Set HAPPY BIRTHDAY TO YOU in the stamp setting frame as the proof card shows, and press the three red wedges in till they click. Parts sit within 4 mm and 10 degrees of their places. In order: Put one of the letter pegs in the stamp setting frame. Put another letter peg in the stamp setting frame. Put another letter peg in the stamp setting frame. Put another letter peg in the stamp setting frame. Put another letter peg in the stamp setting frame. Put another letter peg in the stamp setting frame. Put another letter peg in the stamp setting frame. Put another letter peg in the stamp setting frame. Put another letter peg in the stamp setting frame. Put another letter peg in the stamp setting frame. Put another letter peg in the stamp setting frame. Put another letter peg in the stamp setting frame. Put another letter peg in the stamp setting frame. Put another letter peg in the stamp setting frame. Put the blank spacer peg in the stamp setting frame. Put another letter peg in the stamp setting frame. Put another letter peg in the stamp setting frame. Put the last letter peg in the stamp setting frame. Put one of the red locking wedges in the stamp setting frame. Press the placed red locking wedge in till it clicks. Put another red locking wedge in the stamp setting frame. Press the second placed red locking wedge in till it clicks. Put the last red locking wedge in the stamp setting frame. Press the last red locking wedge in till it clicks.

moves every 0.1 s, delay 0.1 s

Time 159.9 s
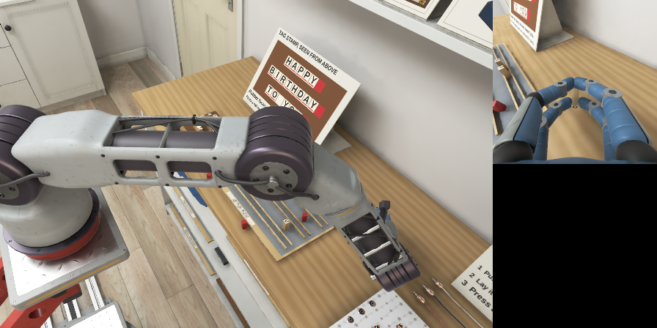C546 R576684389512552585599500486000t518494645i518505645m482512646r482488646e504580343

R499489515466499505500
R499496515461499506500
R500500515460500505500
R501502515462500504500
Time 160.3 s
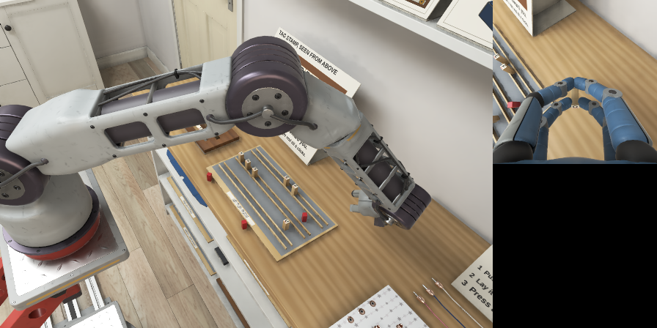C546 R575681394506586551599501486000t518494645i518505645m482512646r482488646e500565361

R501504514463500504500
R501506514461500505500
R500507514458500505500
R500508512459500504500
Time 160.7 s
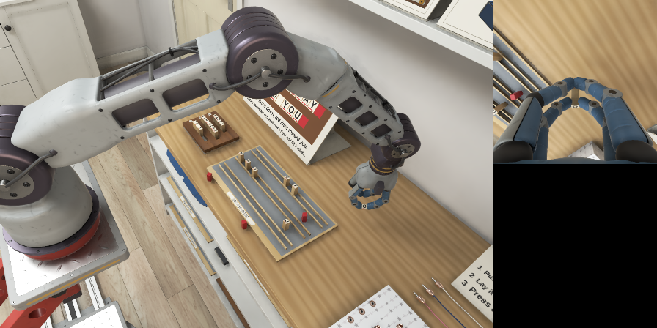C546 R575683398499600500599501486000t518494645i518505645m482512646r482488646e499572381

R500508510463500504500
R500511506472501503500
R499516503483501502500
R498514500
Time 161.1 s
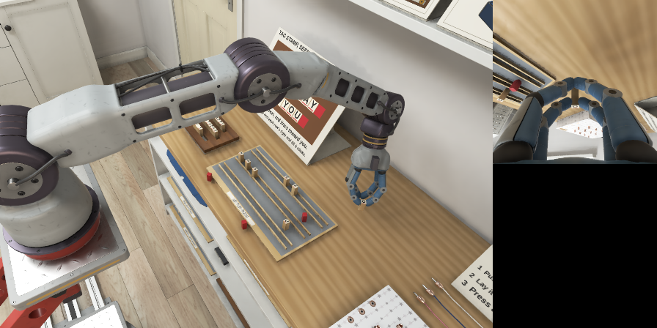C546 R575686401493590457599500485000t518494645i518505645m482512646r482488646e499595394

hold
hold
hold
hold
R500501500
